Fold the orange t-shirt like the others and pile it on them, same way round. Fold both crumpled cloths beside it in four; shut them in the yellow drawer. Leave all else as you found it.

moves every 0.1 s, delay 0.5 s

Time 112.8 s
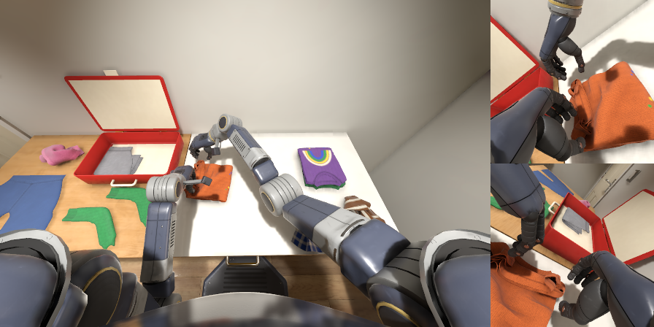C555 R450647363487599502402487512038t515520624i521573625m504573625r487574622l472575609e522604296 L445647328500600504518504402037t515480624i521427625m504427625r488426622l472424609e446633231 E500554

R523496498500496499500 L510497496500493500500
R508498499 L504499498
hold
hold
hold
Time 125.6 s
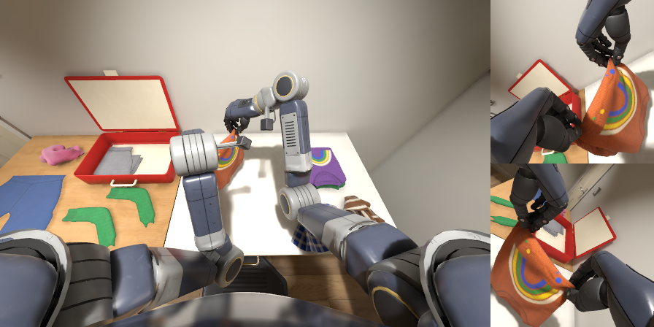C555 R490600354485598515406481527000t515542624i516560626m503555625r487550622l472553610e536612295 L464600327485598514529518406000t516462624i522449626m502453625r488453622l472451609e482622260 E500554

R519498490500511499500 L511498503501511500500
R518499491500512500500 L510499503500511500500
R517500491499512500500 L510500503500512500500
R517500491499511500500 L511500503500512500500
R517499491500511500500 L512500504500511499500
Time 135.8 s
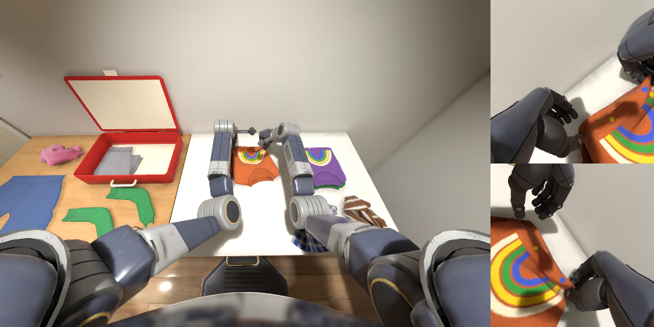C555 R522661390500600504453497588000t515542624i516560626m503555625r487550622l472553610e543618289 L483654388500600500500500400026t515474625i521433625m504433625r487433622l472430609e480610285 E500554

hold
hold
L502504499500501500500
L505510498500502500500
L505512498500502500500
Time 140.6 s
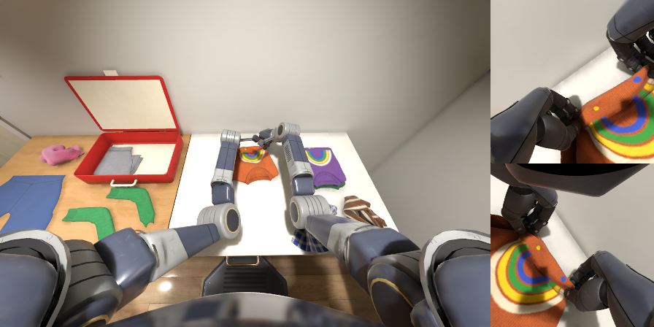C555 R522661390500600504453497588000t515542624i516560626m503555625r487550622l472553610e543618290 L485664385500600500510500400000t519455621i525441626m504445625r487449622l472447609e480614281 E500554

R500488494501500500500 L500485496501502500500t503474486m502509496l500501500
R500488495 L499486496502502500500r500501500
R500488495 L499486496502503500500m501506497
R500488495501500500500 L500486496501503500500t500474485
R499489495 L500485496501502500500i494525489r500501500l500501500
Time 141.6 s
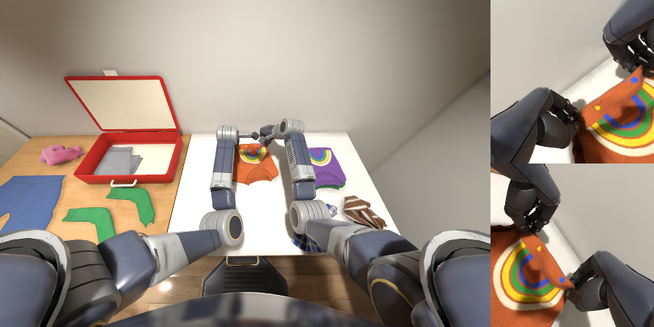C555 R522652386500600506453494588000t515542624i516560626m503555625r487550622l472553610e543620286 L485653382500600504502504400000t520453621i525440627m505450623r487451622l472449609e482615277 E500554

Lt501473485r500501500l500501500
R499499499 Li495527489
Li495527488
Lt501473484m500507496
Li496528488
R499499499
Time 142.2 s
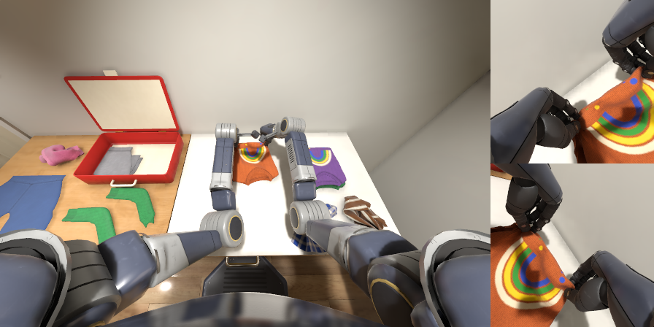C555 R522649385500600507453494588000t515542624i516560626m503555625r487550622l472553610e543620286 L485649382500600505500505400000t519453621i524440627m504452623r487452622l473450609e482615277 E500554

Lt502472484m502506497
hold
hold
hold
hold
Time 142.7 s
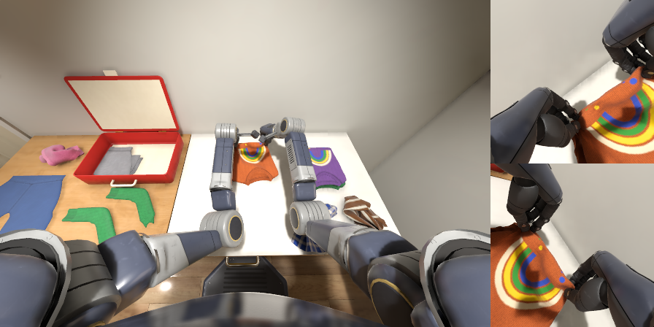C555 R522649386500600507453494588000t515542624i516560626m503555625r487550622l472553610e543620286 L485649382500600505500505400000t518453622i522440627m503452623r487453622l473451609e482615277 E500554

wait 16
R500489495 L499490497502502500500
R500480491501500500500 L499480494503503501500
R500477488502500500500 L500476492502503501500
R500477487502500500500 L500477491502504500500
R500477487502500500500 L500478491502504500500
R500478487502500499500 L499479490502504500500e504499498
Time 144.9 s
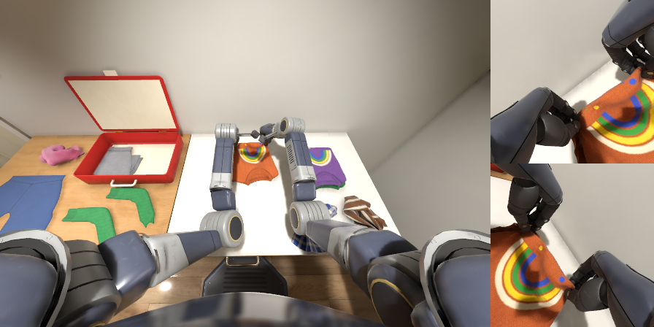C555 R521649386500600507453494588000t515542624i516560626m503555625r487550622l472553610e543620286 L485649382500600505500505400000t519452622i521439628m504451624r487453622l473451609e482615277 E500554

R500478487 L500478489502504500500
R500478486501500500500 L500478489502503501500
R501478485502500500500 L500478488502503501500
R501479485502500500500 L500479487502504500500
R500479484502500500500 L500479486502502500500
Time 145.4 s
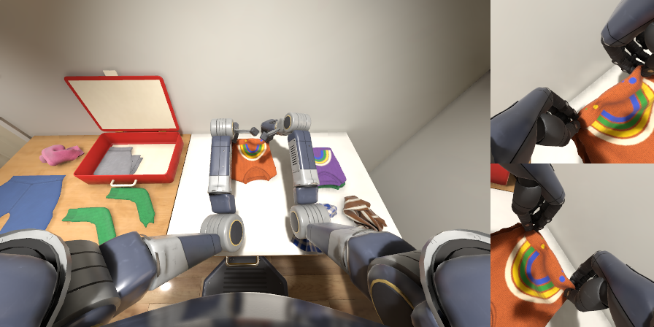C555 R522638380500599511453491588000t515542624i516560626m503555625r487550622l472553610e543622284 L485638378500600509494509401000t519452622i521439628m504451624r487453622l473451609e482616275 E500554

R500479483 L499479485502500500500
R501479482501500500500 L499479484502500500500
R501479482502500500500 L500479482
R500479481 L500479480501500500500
R501479480501500500500 L501479479502500500500e506499493
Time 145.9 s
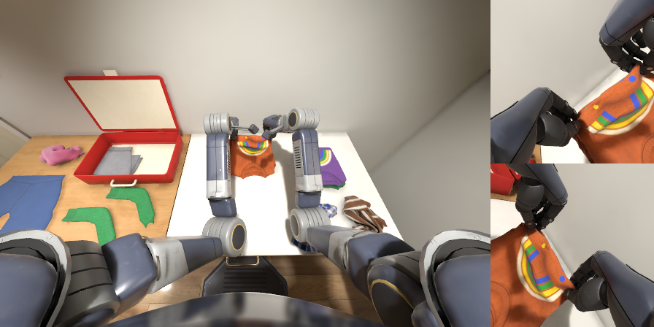C555 R522627374500599514453488587000t515542624i516560626m503555625r487550622l472553610e543623282 L485627373500599513488513402000t519452622i521439628m504451624r487453622l473451609e484616273 E500554

R501480480502500500500 L501481479502500500500
R501481479502500500500e496500499 L501481479
R502482479501500500500 L501482479501500500500
R502483480501500500500 L501483480502500500500
R502485481501500500500 L501485480502500500500
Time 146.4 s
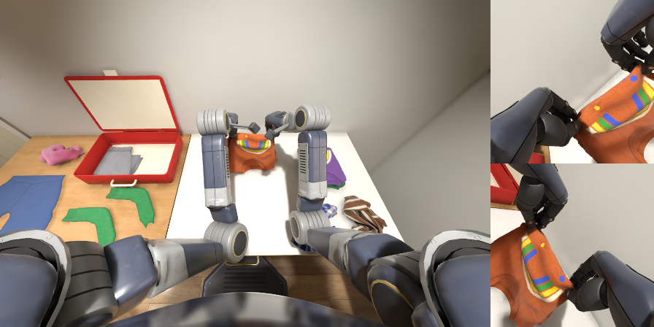C555 R523615364500598517453485587000t515542624i516560626m503555625r487550622l472553610e543624281 L485615364500599517487517402000t519452622i521439628m504451624r487453622l473451609e485616270 E500554

R502486481501500500500 L502485480
R503486480502500500500 L503486480501500500500
R504486480 L503487480502500500500
R504488480501500500500 L503488480
R504489481501500500500 L504489481501500500500
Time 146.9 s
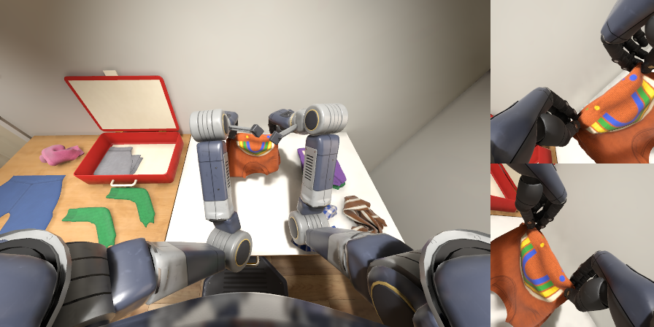C555 R524605353500598521453482586000t515543624i516560626m503555625r487550622l472553610e542624281 L486605353500598521487521403000t519452622i521439628m504451624r487453622l473451609e487617266 E500554

R503493488 L502493488
hold
hold
hold
R499500499
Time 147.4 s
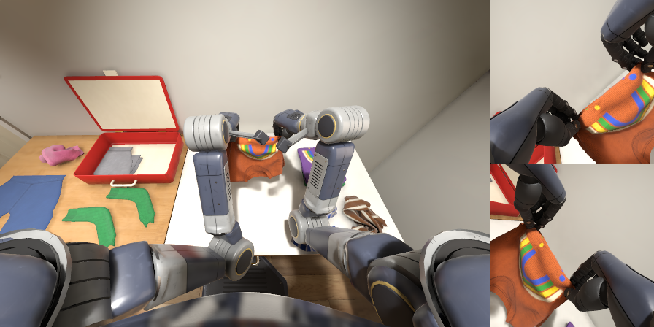C555 R525598344500597523453479586000t515543624i516560626m503555625r487550622l472553610e542623281 L487598344500597524487523404000t519452622i521439628m504451624r487453622l473451609e488617263 E500554

L500499499
hold
hold
hold
hold
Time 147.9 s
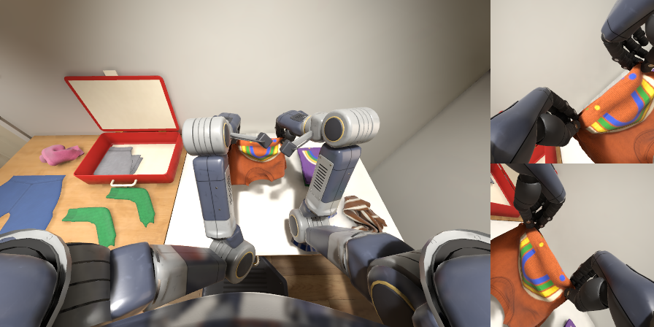C555 R527596340500597524453479586000t515543624i516560626m503555625r487550622l472553610e542623282 L488596340500597524487524404000t519452622i521439628m504451624r487453622l473451609e489617262 E500554

hold
hold
hold
hold
hold
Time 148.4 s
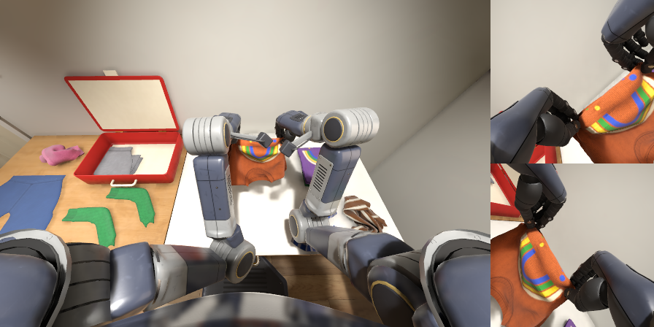C555 R526596340500597524453479586000t515543624i516560626m503555625r487550622l472553610e542623282 L488596340500597524487524404000t519452622i521439628m504451624r487453622l473451609e489617262 E500554

hold
R498499510 L497499510
R496499521 L496500521e505492512
R495500525 L495500526
R495500525 L495500525
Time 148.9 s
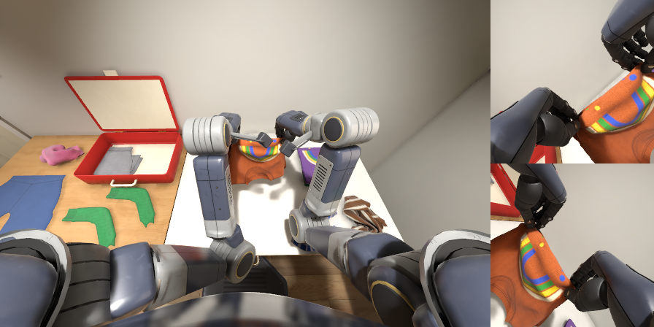C555 R526596340500597524453479586000t515543624i516560626m503555625r487550622l472553610e542623282 L488596340500597524487524404000t519452622i521439628m504451624r487453622l473451609e489617262 E500554

R495500524 L495500524
R496500523 L496500523
R496501523 L496501522
R496501523 L495501523
R496501522 L495501523
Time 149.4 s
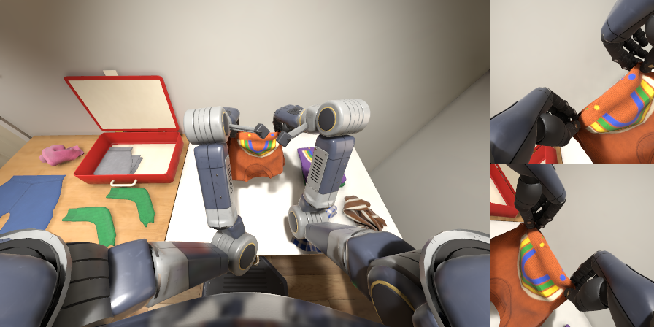C555 R525596348500597524453479586000t515543624i516560626m503555625r487550622l472553610e542621285 L487596348500597524487523404000t519452622i521439628m504451624r487453622l473451609e490614266 E500554

R496501522 L496501522
R496501522 L496502522
R496502522 L497502522e500491512
R496504523 L496504522
R496506524 L496506524
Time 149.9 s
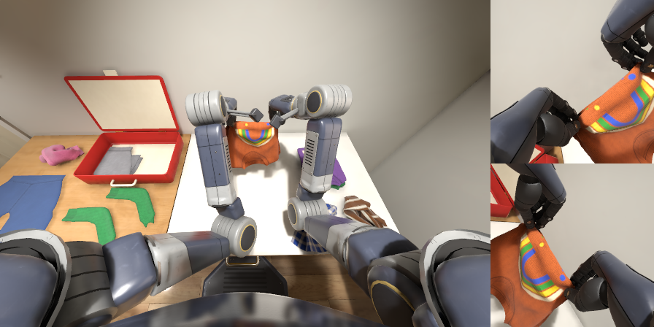C555 R523597361500597523453479586000t515543624i516560626m503555625r487550622l472553610e541618289 L485597361500597524487523404000t519452622i521439628m504451624r487453622l473451609e490610274 E500554

R496510525 L496510525
R496513525 L496513526
R497516524 L496516524
R497518521 L496518521
R497518515 L497519515
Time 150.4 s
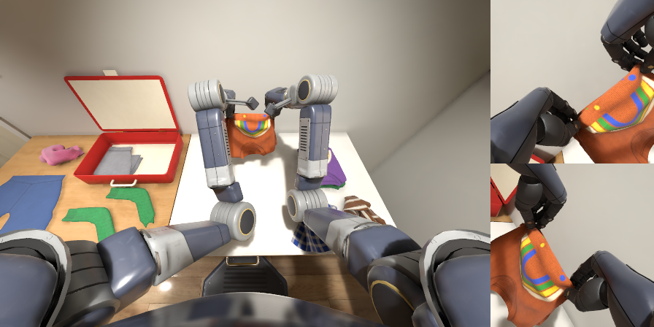C555 R521599374500597524453479586000t515543624i516560626m503555625r487550622l472553610e541614294 L483599374500597524487523404000t519452622i521439628m504451624r487453622l473451609e489606281 E500554

R498518508 L498519508
R499519499502500500500 L499519499501500500500
R499521491 L500520491502500500500e498513486
R499522484502500500500 L500522484502500500500e498517480
R500522480502500500500 L500523480502500500500e495520477
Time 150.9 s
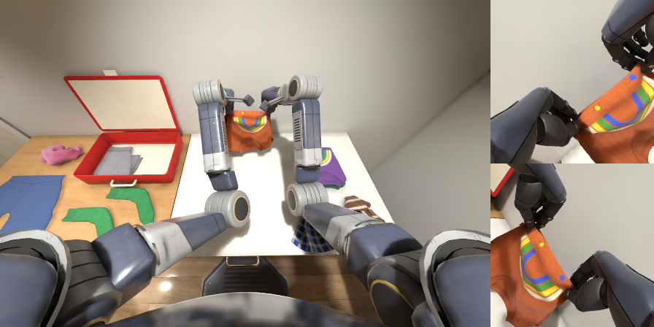C555 R519607388500597523453479586000t515543624i516560626m503555625r487550622l472553610e541611296 L481607388500597524487523404000t519452622i521439628m504451624r487453622l473451609e486604287 E500554

R500523478502500500500 L500522478502500500500e493521476
R500522478 L500522478e492520475
R500520479501500500500 L500521479501500500500e490518476
R499519480502500500500 L499519480502500500500e489517476
R499518480 L499517480502500500500
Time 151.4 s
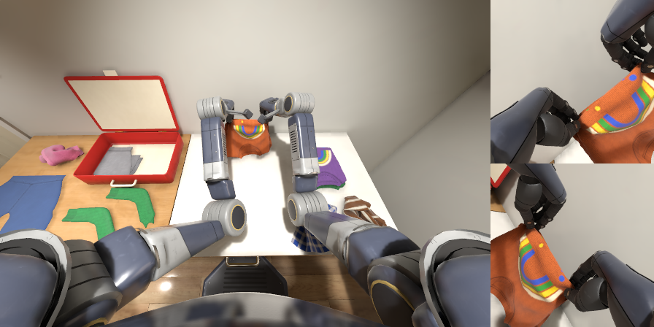C555 R519618387500597526453477585000t515543624i516560626m503555625r487550622l472553610e542617289 L481619387500597525487525404000t519452622i521439628m504451624r487453622l473451609e483611281 E500554

R500517480502500500500 L500517480502500500500
R500516480 L500517480
R500516480501500500500 L500516480501500500500
R500516480502500500500 L500515479502500500500
R500516479502500500500 L500516479
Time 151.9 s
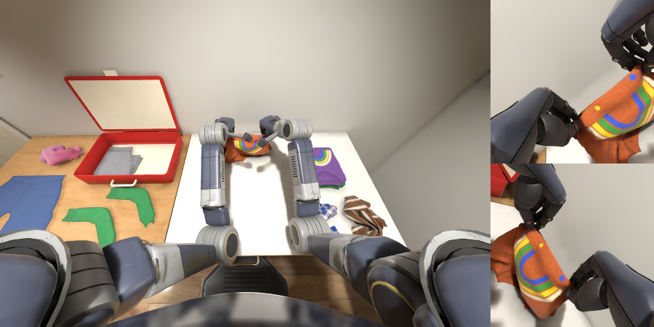C555 R519630377500596529453474584000t515543623i516560626m503555625r487550622l472553610e543627275 L481631376500596529487528405000t519452622i521439628m504451624r487453622l473451609e478622267 E500554

R500516478502500500500 L500516479501500500500
R500516479 L500516479502500500500
R499516479502500500500 L499517479502500500500
R499516479502500500500 L499516479502500500500
R500516479502500500500 L500516479502500500500
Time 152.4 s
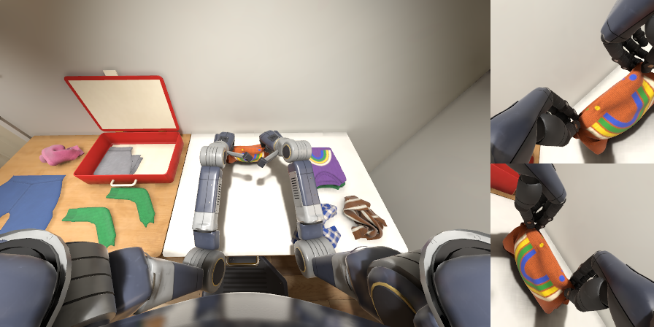C555 R519639366500595532453472583000t515543623i516560626m503555625r487550622l472553610e546632261 L481640366500595532487532406000t519452622i521439628m504451624r487453622l473451609e469629254 E500554

R500516479503500500500 L500516478502501500500
R500517478 L500516478502501500500
R500517478502501500500 L500516478502500500500
R500516478502501500500 L500516478502500499500
R500514479502500500500 L500515479502500499500
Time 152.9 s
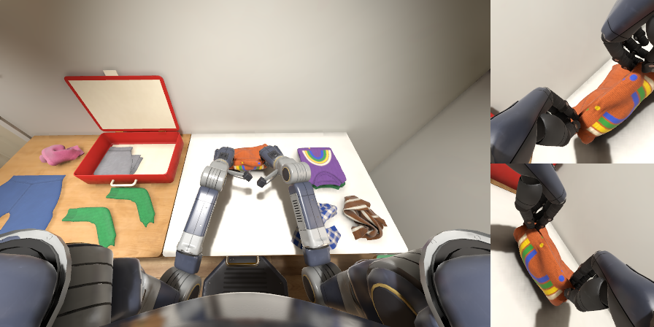C555 R519648356500594535453469582000t515543623i516560626m503555625r487550622l472553610e549634245 L481648356500594535487535407000t519452622i521439628m504451624r487453622l473451609e452634242 E500554

R500509487 L500509487e480495499
L501503495
L501501499500500500500
hold
R500499499 L499499499
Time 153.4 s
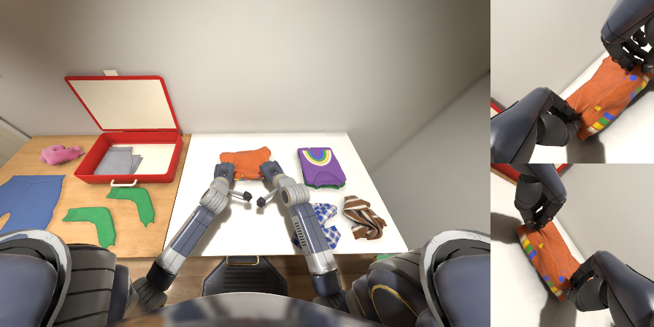C555 R519658344500592539453465581000t515543623i516560626m503555625r487550622l472553610e553633230 L481658344500592539486539409000t519452622i521439628m504451624r487453622l473451609e431633236 E500554

hold
hold
hold
R501500499
R501500499501500500500
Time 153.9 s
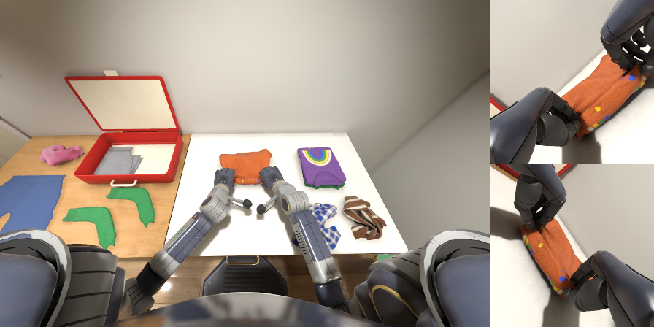C555 R519660341500592540453464581000t515543623i516560626m503555625r487550622l472553610e554632226 L481661341500591540486540409000t519452622i521439628m504451624r487453622l473451609e426631236 E500554

hold
hold
Rt505533482 Lt501474484
Rt503522489i504483494m501496497r500505500l499504500 Lt500484491i499521492m500501498r499494501l499495501
Rt501499498i504498498m500507500r500514501l499510500 Lt497506500i500504497m500488501r500487501l498487501
Rt500483501i503509499m501513500r500517500l499517500 Lt496522503i500490499m500482501r500479500l499478501
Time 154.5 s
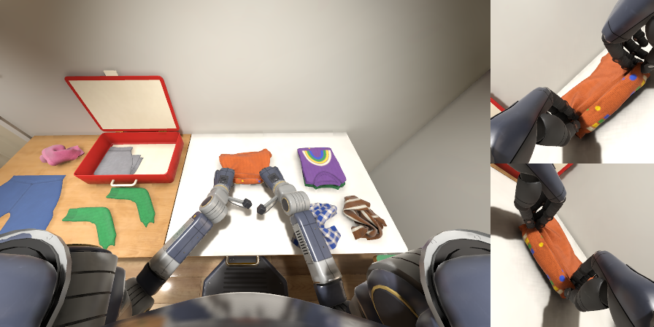C555 R519660341500591540453464581000t515543623i516560626m503555625r487550622l472553610e554632226 L481660341500592540486540409000t519452622i521439628m504451624r487453622l473451609e426631236 E500554

Rt498480501i502510499m501514500r501512500l501516500 Lt495526503i499488499m500483501l500483500
Rt499479501i502511500m501511500r500509499l502508500 Lt496524502i499489498m500483501l501490499
Rt499491500i501504500m500504500l501505499 Lt499510501i499494498m500488501r500495499l501496499
Rt500498500 Lt500501500m500491500
Rt500502500r500501500 Li500501500m500498500
Lm500504500
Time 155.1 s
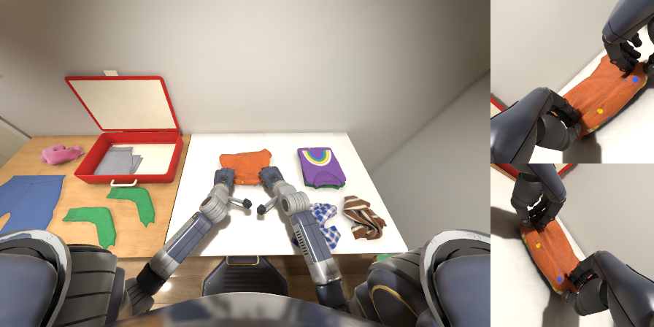C555 R519660341500591541453464580014t516535623i520564625m504564625r487564622l471565610e554632226 L481660341500592540486540409010t517463623i522436626m504439625r487437622l471435610e426631236 E500554

Li500503501m500505500
hold
hold
hold
R501491496 L499491497
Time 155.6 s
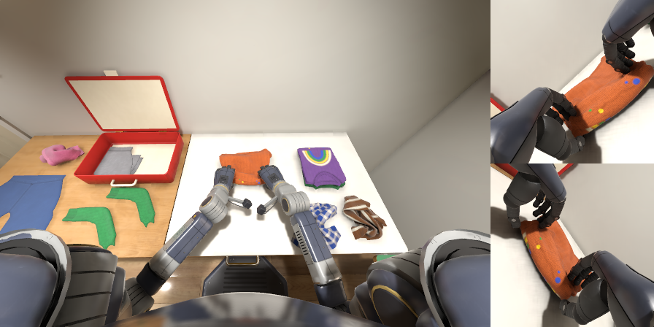C555 R519660341500591541453464580033t515523624i521571625m504570625r487571622l473573609e554632226 L481660341500592540486540409035t515477624i521428625m504425625r487430621l472428609e426631236 E500554

R502482494 L498482494
R503480495 L498480494
R503482497499500500500 L497482497
R504484501497500500500 L496484501498502501500
R505485504495499501500 L495485504495505501500
R506485508494499501500 L494486508494506500500
